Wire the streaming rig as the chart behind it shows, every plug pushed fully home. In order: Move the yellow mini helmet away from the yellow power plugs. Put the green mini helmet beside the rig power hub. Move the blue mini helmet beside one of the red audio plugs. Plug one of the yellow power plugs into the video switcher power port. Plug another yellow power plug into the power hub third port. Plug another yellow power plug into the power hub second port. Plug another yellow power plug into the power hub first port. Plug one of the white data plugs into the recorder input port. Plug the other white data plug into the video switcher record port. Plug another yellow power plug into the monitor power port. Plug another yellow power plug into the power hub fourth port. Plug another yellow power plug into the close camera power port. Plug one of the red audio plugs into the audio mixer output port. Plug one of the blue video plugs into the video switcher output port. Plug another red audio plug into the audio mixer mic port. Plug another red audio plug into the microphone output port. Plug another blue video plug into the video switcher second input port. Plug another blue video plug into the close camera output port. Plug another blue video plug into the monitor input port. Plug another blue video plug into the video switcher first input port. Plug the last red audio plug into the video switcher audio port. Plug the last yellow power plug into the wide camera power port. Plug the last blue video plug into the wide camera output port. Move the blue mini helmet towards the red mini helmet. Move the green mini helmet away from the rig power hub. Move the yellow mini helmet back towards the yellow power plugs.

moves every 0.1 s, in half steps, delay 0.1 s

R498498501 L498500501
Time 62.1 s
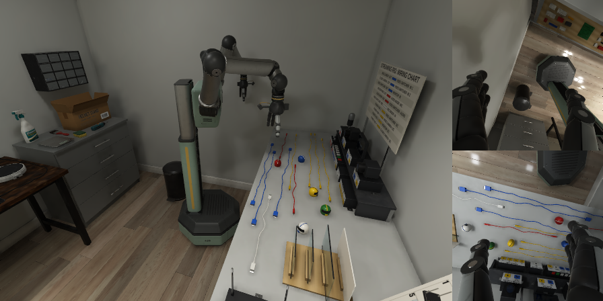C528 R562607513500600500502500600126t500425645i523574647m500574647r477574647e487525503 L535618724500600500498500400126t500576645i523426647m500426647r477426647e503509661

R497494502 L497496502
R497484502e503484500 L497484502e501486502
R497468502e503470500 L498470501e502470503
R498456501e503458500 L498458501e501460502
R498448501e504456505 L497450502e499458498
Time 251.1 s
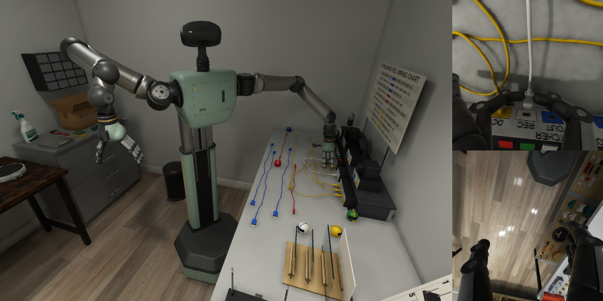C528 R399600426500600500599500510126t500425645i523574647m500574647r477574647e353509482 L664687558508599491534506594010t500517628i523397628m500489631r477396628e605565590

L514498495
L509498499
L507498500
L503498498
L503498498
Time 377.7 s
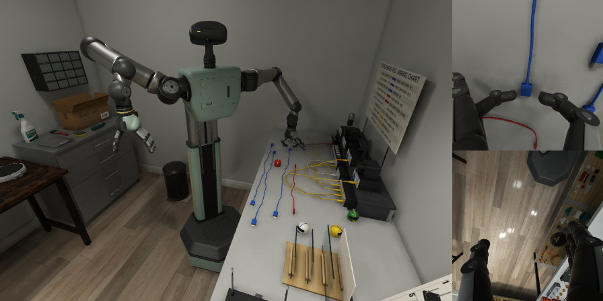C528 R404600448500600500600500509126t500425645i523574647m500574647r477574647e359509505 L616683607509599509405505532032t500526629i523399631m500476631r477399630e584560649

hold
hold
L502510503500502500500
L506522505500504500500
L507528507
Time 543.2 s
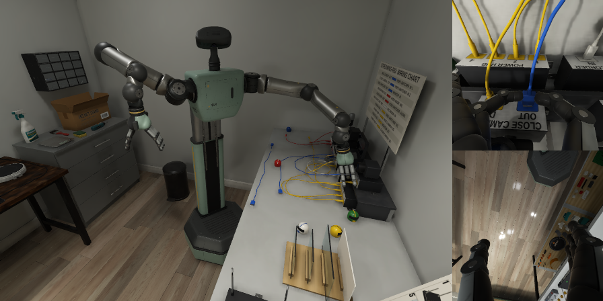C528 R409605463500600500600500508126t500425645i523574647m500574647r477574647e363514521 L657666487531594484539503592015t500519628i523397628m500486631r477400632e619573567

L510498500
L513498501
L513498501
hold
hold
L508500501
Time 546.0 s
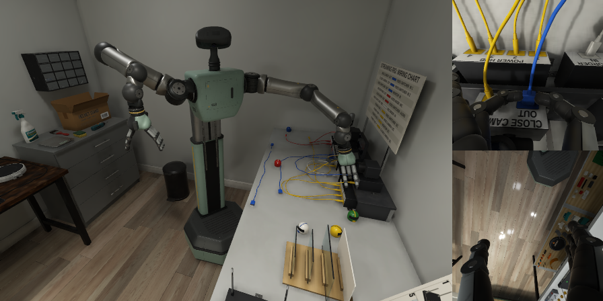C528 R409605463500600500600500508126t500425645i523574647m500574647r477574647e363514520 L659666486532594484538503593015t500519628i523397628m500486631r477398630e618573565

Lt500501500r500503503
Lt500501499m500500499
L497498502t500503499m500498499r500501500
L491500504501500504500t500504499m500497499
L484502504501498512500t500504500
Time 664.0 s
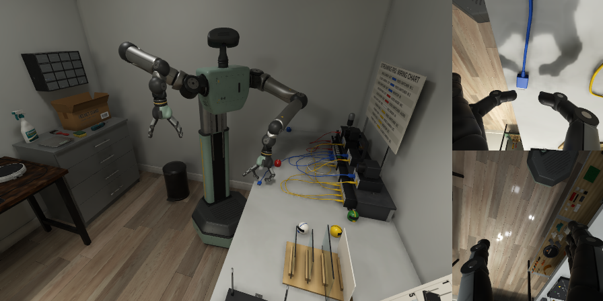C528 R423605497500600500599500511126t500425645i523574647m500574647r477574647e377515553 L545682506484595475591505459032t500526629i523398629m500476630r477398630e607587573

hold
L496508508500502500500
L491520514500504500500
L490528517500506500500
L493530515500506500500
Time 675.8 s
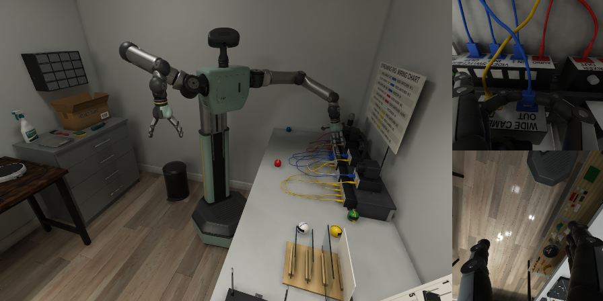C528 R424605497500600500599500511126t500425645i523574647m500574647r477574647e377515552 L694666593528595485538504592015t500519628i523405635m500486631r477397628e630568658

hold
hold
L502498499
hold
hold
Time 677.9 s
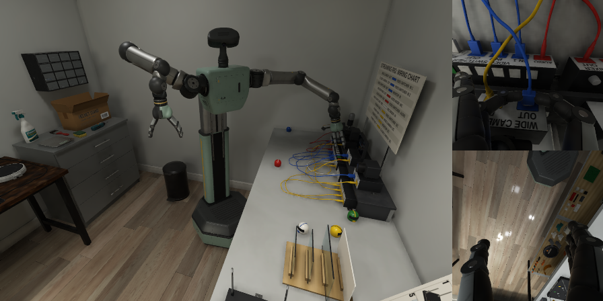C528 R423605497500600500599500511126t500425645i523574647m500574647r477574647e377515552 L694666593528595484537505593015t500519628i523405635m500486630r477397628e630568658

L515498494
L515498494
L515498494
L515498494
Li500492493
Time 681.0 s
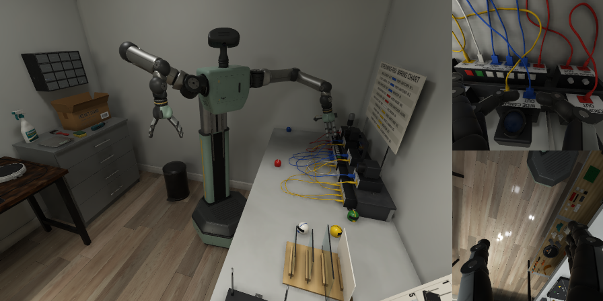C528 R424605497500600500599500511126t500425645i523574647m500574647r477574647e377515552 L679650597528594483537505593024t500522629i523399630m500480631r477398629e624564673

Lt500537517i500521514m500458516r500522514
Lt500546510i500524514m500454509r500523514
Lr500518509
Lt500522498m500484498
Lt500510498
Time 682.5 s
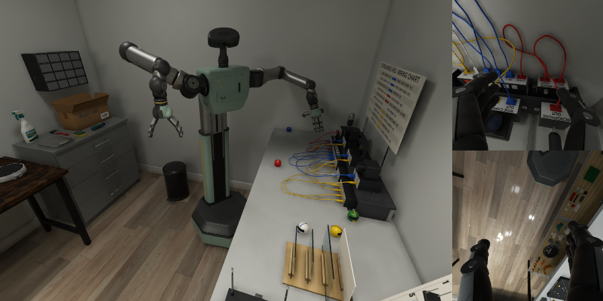C528 R424605497500600500599500511126t500425645i523574647m500574647r477574647e377515552 L667650624530591471542515590097t500560646i523445646m500445647r477444647e601563701

L457498595521518515500t500493499i500511500m500511500r500512500e468474521
L457498595525518514500t500492499i500505500m500505500r500505500e474474516
L455496599524518512500t500491500i500505500m500505500r500505500e470474517
L455498599521518512500t500490500i500503500r500503500e471472514
L457498598515516511500t500498500r500502500e468470513
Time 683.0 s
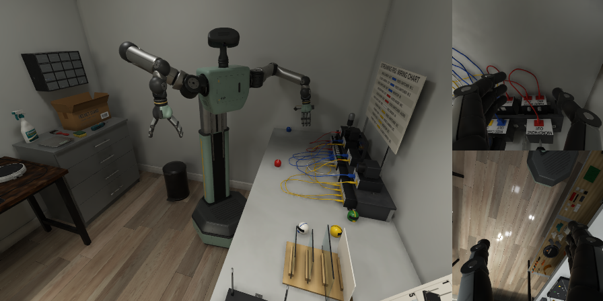C528 R424605497500600500599500511126t500425645i523574647m500574647r477574647e377515552 L655650651516597484555505583075t500551645i523457646m500457647r477457647e589557708

L456498596513516511500t500485499i500510499m500510499r500510499e462472515
L454502600511518512500t500500499i500501500m500501500r500501500e462476515
L456506596511518512500t500498500e467478512
L458520592511516509500t500501500e471480508
L461538587510516507500e482492506
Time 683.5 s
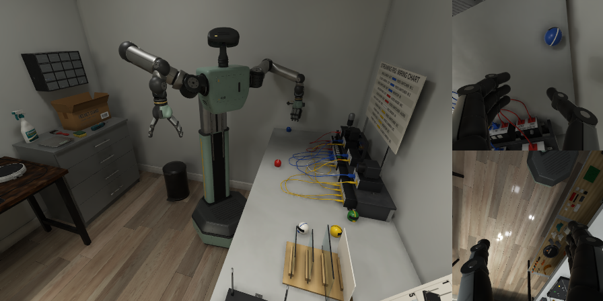C528 R424605497500600500599500511126t500425645i523574647m500574647r477574647e377514552 L643651678504600494568501573063t500543645i523462646m500462647r477462647e579550712

L471552565508512504500e491504504
L478562548504508502500e501516502
L485558531503504500500e506522501
L490544517
L495524506
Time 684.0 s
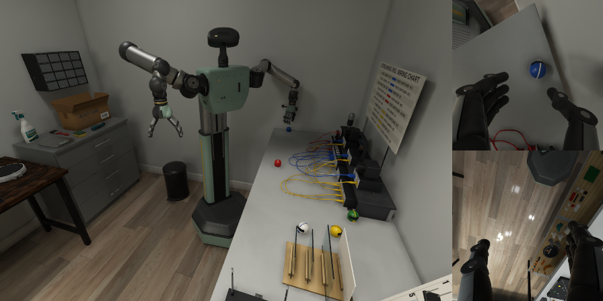C528 R424605497500600500599500511126t500425645i523574647m500574647r477574647e377514552 L636666695500600500575500566064t500542645i523460646m500461647r477460647e577552713

L498506501
hold
hold
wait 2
L500500497
hold
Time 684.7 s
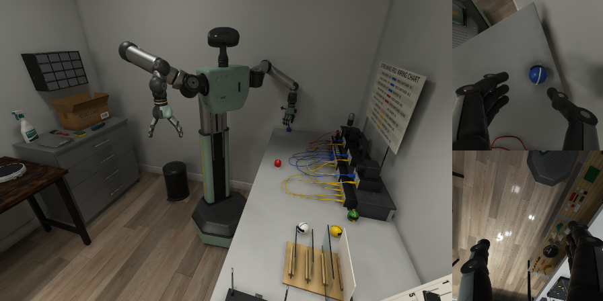C528 R424605497500600500599500511126t500425645i523574647m500574647r477574647e377514552 L635669696500600500575500566064t500542645i523460646m500461647r477460647e577553713

hold
hold
L511482515
L519472526
L515494521
L508520511
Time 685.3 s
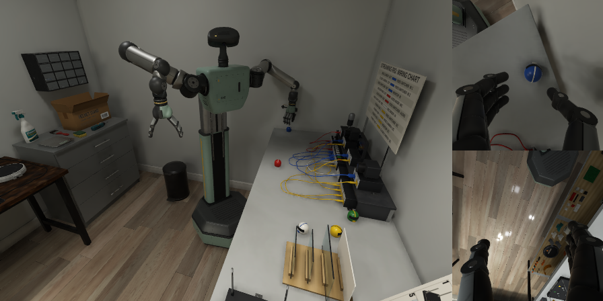C528 R424605497500600500599500511126t500425645i523574647m500574647r477574647e377514552 L638666698500600500575500566064t500542645i523460646m500461647r477460647e577552713

L504518505
L501506502
hold
hold
L499522498
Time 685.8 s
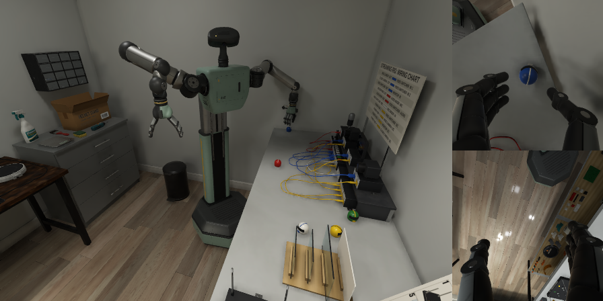C528 R424605497500600500599500511126t500425645i523574647m500574647r477574647e377514552 L639669700500600500575500566064t500542645i523460646m500461647r477460647e579553713

L500546500
L500556500e518532494
L500556500e516532496
Re501502502 L499546498e514528495
L498532501e509520496
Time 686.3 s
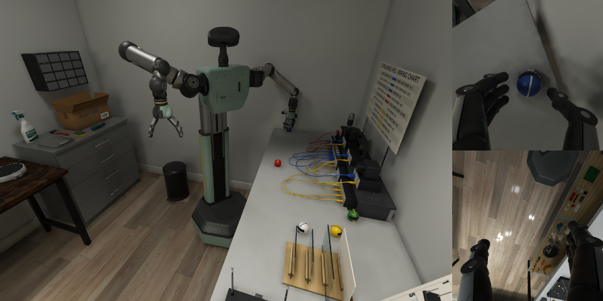C528 R424605497500600500599500511126t500425645i523574647m500574647r477574647e376514552 L639682700500600500575500566064t500542645i523460646m500461647r477460647e583559711

L498516501
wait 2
Lt500498500i500502500m500502500r500502500
Lt500495500i500505500m500505500r500505500
Lt500491500i500509500m500509500r500509500
Lt500489500i500511500m500511500r500511500
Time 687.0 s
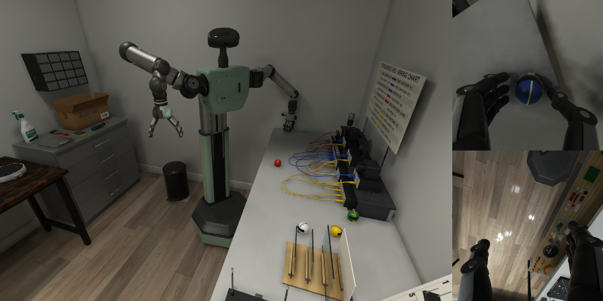C528 R424605497500600500599500511126t500425645i523574647m500574647r477574647e377515552 L639685700500600500575500566061t500541645i523462646m500462647r477462647e584562711

Lt500488500i500512500m500512500r500512500
Lt500488500i500512500m500512500r500512500
Lt500488500i500512500m500512500r500512500
Lt500498500i500499500m500502499r500500499
Lt500494498i500499499m500505498r500499499
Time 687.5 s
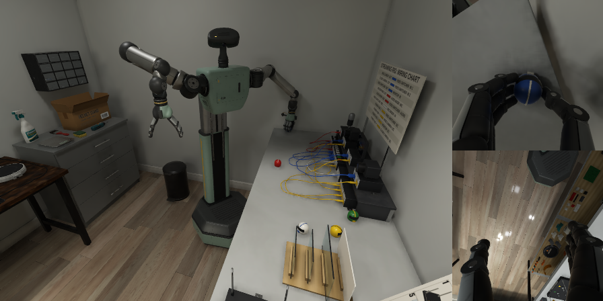C528 R424605497500600500599500511126t500425645i523574647m500574647r477574647e377515552 L639685700500600500575500566038t500529645i523478647m500474648r477478647e584562711

Lt500489496i500501498m500507497r500500499
L499498498t500488496i500504498m500509497r500503499
L499490498t500487496i500506499m500512497r500505499
L500478500m500513497
L500460500t500489497
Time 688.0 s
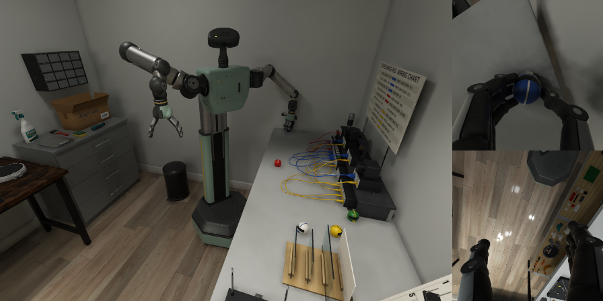C528 R424605497500600500599500511126t500425645i523574647m500574647r477574647e377515552 L639684700500600500575500566037t500527644i523477646m500472647r477480645e584561711

L499450498i500506499
L497466500
hold
hold
hold
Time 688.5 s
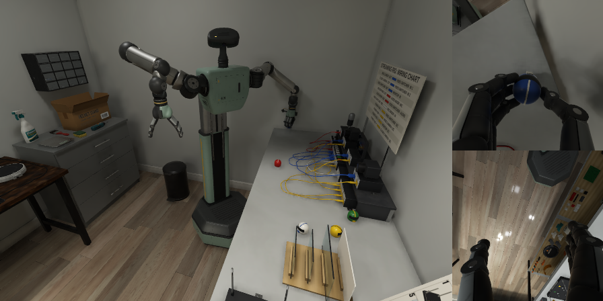C528 R423605497500600500599500511126t500425645i523574647m500574647r477574647e377515552 L639676700500600500575499566036t500527644i523477646m500473647r477482645e582557712

hold
L500472493
L498442484e482478506
L500424476e479470505
L503414466500498503500e490468500
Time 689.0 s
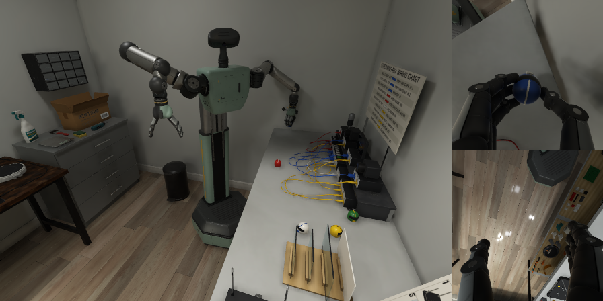C528 R424605497500600500599500511126t500425645i523574647m500574647r477574647e377515552 L639670698500600500575500566036t500527644i523477646m500473647r477482645e580554712

L499412454501496504500e493466497
L496416444502496503500e503456490
L491434425501496502500e509454486
L486456412e511478492
L484480403496498498500e517502493
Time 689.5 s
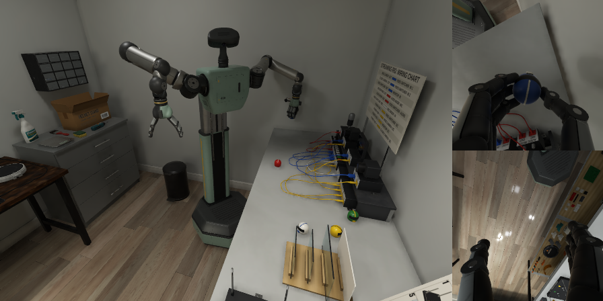C528 R424605497500600500599500511126t500425645i523574647m500574647r477574647e377515552 L638649684499600501573500568036t500527644i523477646m500473647r477482645e579543711

L491494398495498496500e527508490
L491498398496498498500e542496480
L491500398494496499500e551494471
L491502398493496500500e549508475
L491500395488498501500e543524481
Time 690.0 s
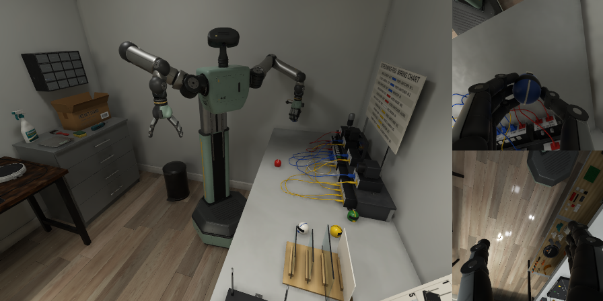C528 R424605497500600500599500511126t500425645i523574647m500574647r477574647e377514552 L635646657500600498571501570036t500527644i523477646m500473647r477482645e588543707

L492500400483498500500
L490500401481496501500
L490500401482496503500
L491500398484498504500
L491500398488498504500
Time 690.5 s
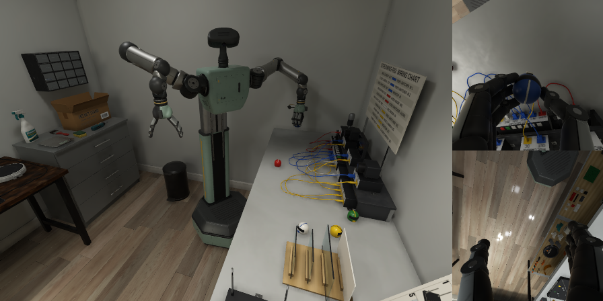C528 R424605497500600500599500511126t500425645i523574647m500574647r477574647e377515552 L632646628499599484569512571036t500527644i523477646m500473647r477482645e599549701

L491500398494498505500
L488498398500498503500
L486498399507498500500
L487498396515498497500
L486500399519496496500
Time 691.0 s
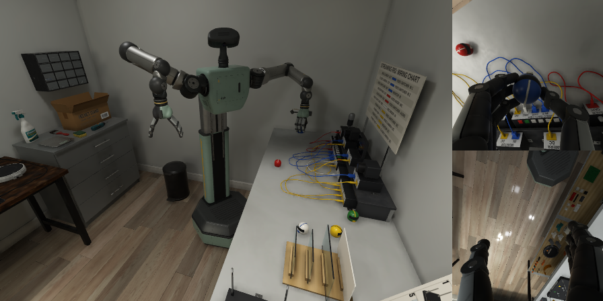C528 R424605497500600500599500511126t500425645i523574647m500574647r477574647e377515552 L629646600497598481567516572036t500527644i523477646m500473647r477482645e617558684

L487502421518496497500e558538382
Re500496500 L489504444512498499500e535508408
Re501498502 L494502457509500499500e525488425
L495502462510500497500e522482428
L493512456509498499500e518486423
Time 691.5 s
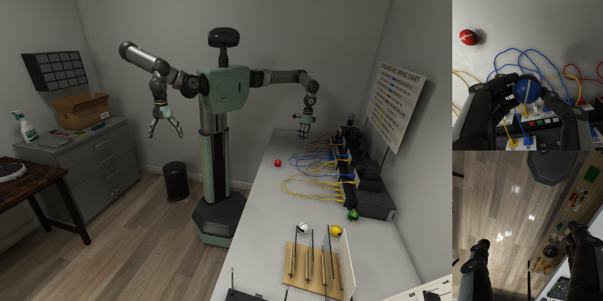C528 R424605497500600500599500511126t500425645i523574647m500574647r477574647e377514552 L626647580499600495566505575036t500527644i523477646m500473647r477482645e631564655

L493534436506498498500e515482411
L493556431503498498500e511486409
L495562452e503500432
L496560474e499512454
L499550488e500514473
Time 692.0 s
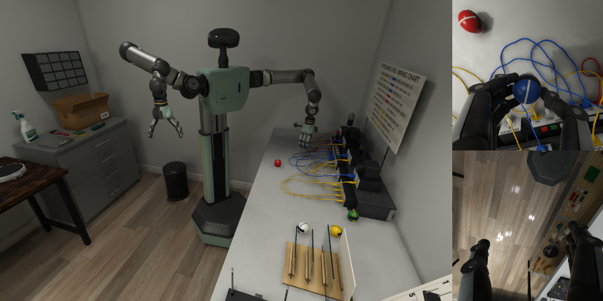C528 R424605496500600500599500511126t500425645i523574647m500574647r477574647e377515553 L625658565500600501565499576036t500527644i523477646m500473647r477482645e635561633

L498536497
L497518500
hold
hold
hold
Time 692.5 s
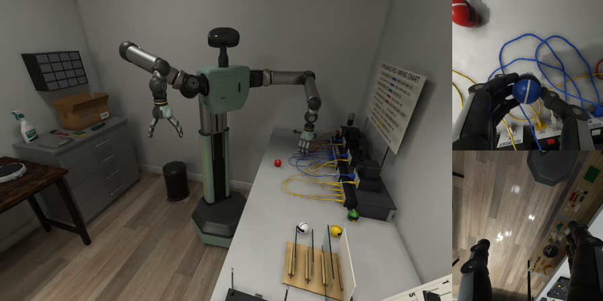C528 R424605497500600500599500511126t500425645i523574647m500574647r477574647e377514553 L625667562500600500565500576036t500527644i523477646m500473647r477482645e635564629

hold
hold
L500498503
hold
L500498503
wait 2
L495528504
L492558506
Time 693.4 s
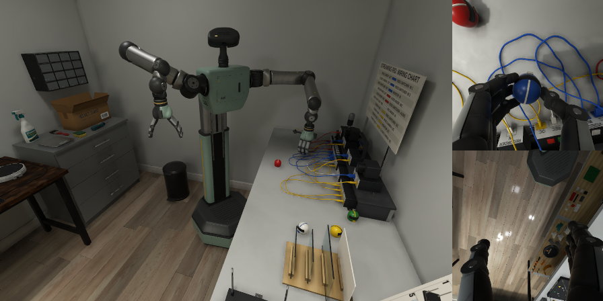C528 R424605497500600500599500511126t500425645i523574647m500574647r477574647e377514553 L625666563500600500565500576036t500527644i523477646m500473647r477482645e635564629

L493570507
L496568505
L498556504
L500536503
L500516503
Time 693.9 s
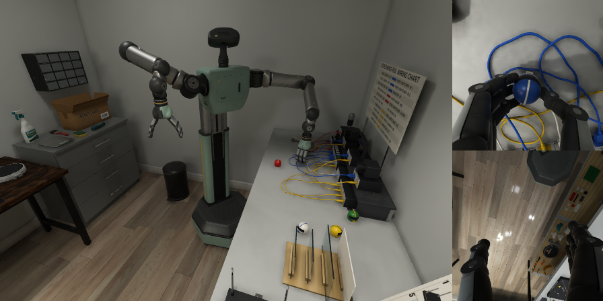C528 R424605497500600500599500511126t500425645i523574647m500574647r477574647e377514552 L623684563500600500565500576036t500527644i523477646m500473647r477482645e634571625

hold
L500506503
L500506503
Lt500492499i500505499m500510498
Lt500497500i500502500m500503500
Lt500501500i500499500m500499500
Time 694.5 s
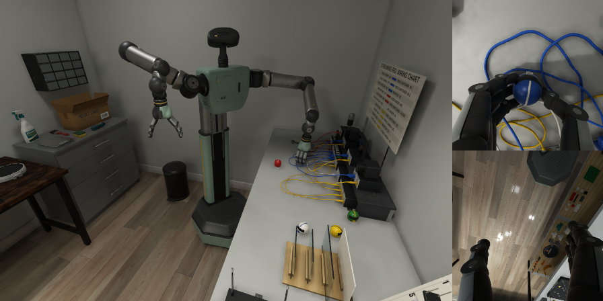C528 R423605497500600500599500511126t500425645i523574647m500574647r477574647e377514552 L623685563500600500565500576036t500527645i523477646m500473647r477482645e634572625

L500504503502500499500r500499500
Lt500501500i500499500m500499500r500498500
Li500499500m500499500
Lt500503500i500497500m500497500r500496500
Lt500508500i500491500m500493500r500490501
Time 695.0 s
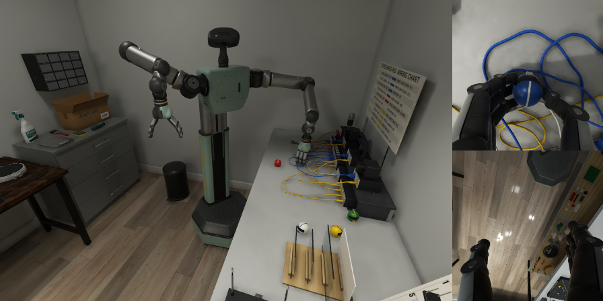C528 R424605497500600500599500511126t500425645i523574647m500574647r477574647e377514552 L623686563500600500565499576039t500529645i523475646m500472647r477481645e634573624

Lt500512500i500488500m500491500r500485501
Lt500512500i500487500m500489500r500483501
Lt500508500m500493500
Lt500504500i500495500
hold
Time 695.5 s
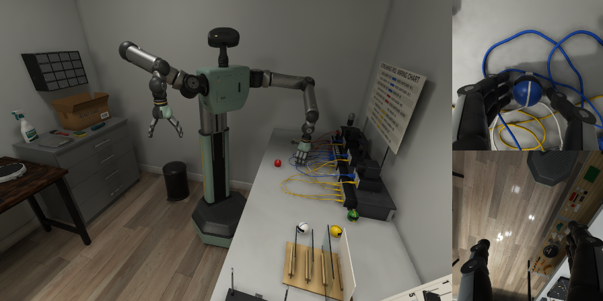C528 R424605497500600500599500511126t500425645i523574647m500574647r477574647e377514553 L623686563500600500565500576063t500541645i523461647m500460647r477462646e634573624

Lr500498500
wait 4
L498494501
L498474501
L498448501500498500500
L499432498500488500500e504468512
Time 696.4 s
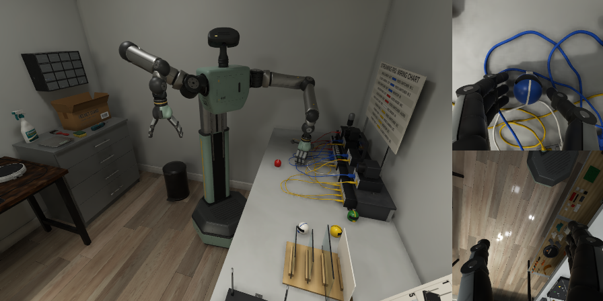C528 R424605497500600500599500511126t500425645i523574647m500574647r477574647e377514553 L623684563500600500565500576064t500541645i523460647m500460647r477460646e634572625

L501424494500478500500e503466508
L500426493500464500500e502472506
L500434493500452500500
L500440493500448500500
Re502500499 L499450496500456500500e499478498
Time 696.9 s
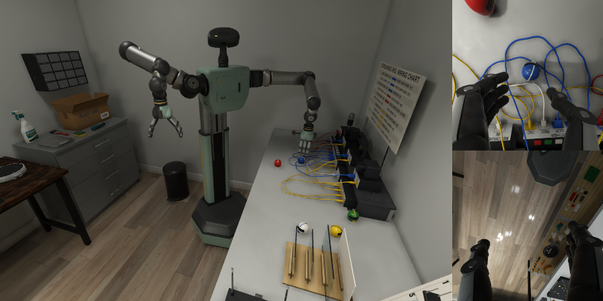C528 R424605497500600500599500511126t500425645i523574647m500574647r477574647e377514552 L623664561500600500542500591064t500541645i523460647m500460647r477460646e635564629

L499470498500474500500e499478496
Le500494497
hold
L500500503
hold
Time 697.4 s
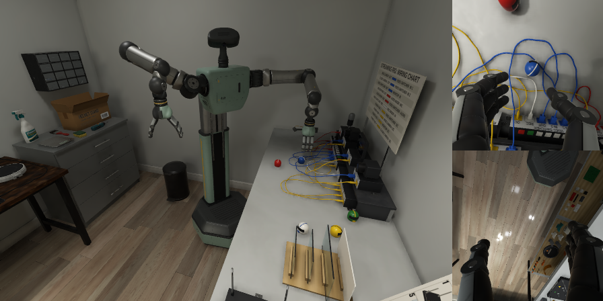C528 R424605497500600500599500511126t500425645i523574647m500574647r477574647e377514553 L623658561500600500522500598064t500541645i523460647m500460647r477460646e635561629

B502497500
B506493500
B511487500
B516481500
B521476501
